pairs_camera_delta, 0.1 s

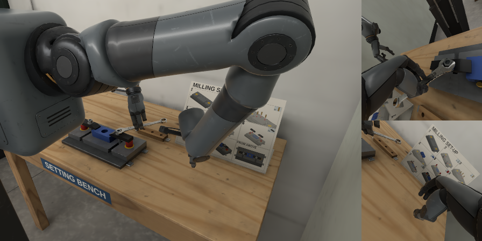R 52 128 794, -1 87 49, 36 -45 82, 39, tips 17 19 123, 26 75 125, 6 74 125, -13 40 67. L -185 21 1025, 13 84 52, -26 -48 84, 14, tips 17 -31 123, 25 -61 125, 6 -61 124, -14 -43 56. Base. Camera 637, 2 -87 -49

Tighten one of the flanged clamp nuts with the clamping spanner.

R: position x=+0 y=+0 z=+0 grip=+1 thumb thumb_x=+0 thumb_y=+0 thumb_z=+0 index index_x=+0 index_y=+1 index_z=+0 middle middle_x=+0 middle_y=+0 middle_z=+0 ring ring_x=+0 ring_y=+0 ring_z=-1 | L: position x=+2 y=+2 z=-4 rotation rx=-0.1 ry=+2.3 rz=+1.3 grip=-14 thumb thumb_x=+2 thumb_y=-15 thumb_z=-5 index index_x=-1 index_y=+9 index_z=-3 middle middle_x=+0 middle_y=+8 middle_z=-4 ring ring_x=+0 ring_y=+0 ring_z=+0 | base forward=+0 left=+0 turn_left=+0.0
